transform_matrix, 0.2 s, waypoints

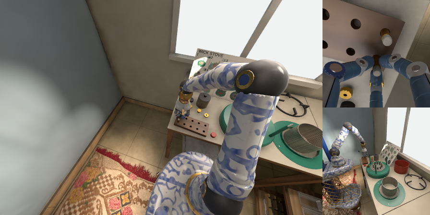R 438 184 849, 1 -1 -100, 32 95 0, 11, tips 0 -12 147, 12 7 147, -12 7 147. Base. Camera -4 173 1520, 55 18 -81, 32 -95 0
matrix: -0.948 0.318 0.006 0.438 0.318 0.948 -0.006 0.184 -0.008 -0.003 -1.000 0.849; gripper: 0.011; thumb: 0.000 -0.012 0.147; index: 0.012 0.007 0.147; middle: -0.012 0.007 0.147
base: 0.000 0.000 0.000

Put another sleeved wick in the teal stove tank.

matrix: -0.948 0.318 0.008 0.438 0.318 0.948 -0.006 0.184 -0.009 -0.003 -1.000 0.849; gripper: 0.000; thumb: 0.000 -0.007 0.147; index: 0.007 0.004 0.147; middle: -0.007 0.004 0.147
